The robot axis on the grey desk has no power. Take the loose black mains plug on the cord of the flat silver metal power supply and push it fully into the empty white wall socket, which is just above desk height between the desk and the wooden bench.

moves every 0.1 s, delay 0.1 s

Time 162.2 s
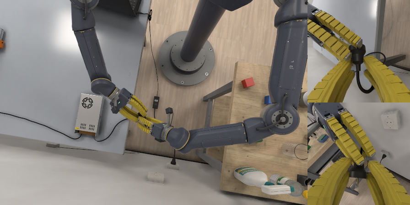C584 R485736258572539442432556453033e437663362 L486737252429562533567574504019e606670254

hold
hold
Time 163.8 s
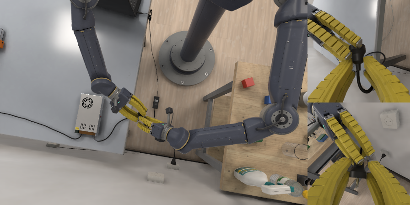C584 R485736259571540442431556454033e437663363 L486738252429562533567574504017e606671254

hold
R500500500
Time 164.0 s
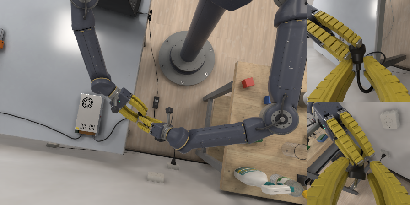C584 R485736259571539442432556454046e437663363 L486738252429562534567574504017e606671254

hold
hold
R498497502499499500500
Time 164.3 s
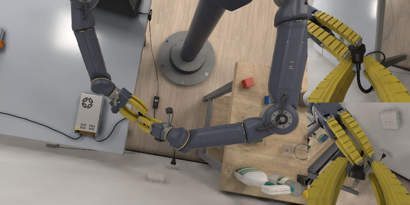C584 R485736259572539442432556454048e437663362 L486738252429562534567574504017e606671254

R494493505499499499500e493502509
R485489512e487498517
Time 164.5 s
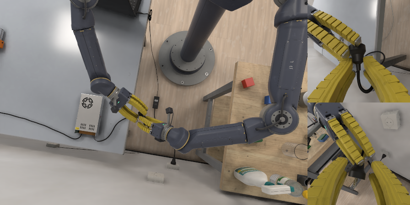C584 R484735259572539443432556452048e437662363 L486738252429562534567574504017e606671254

R477487519
R473484522 L500501499501498500500
